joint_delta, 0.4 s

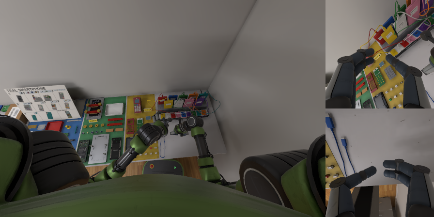R joints -10 -15 106 40 -90 92, 349 -104 79, 0 -1 -100, 15 -99 1, 13, tips 0 -15 129, 12 15 130, -12 15 131. L joints -44 -23 136 3 -77 76, 395 27 277, 83 3 -56, -38 -71 -60, 25, tips 0 22 145, 12 -21 147, -12 -20 147. Torso joints 816. Base. Head 3 62. Camera 94 3 953, 47 2 -88, 5 -100 0

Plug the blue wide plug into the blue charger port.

R346596339499647569499t500499500i500500500m500500500 L301351448407669612501t500500500i500500500m500500500 B500500500 E500500
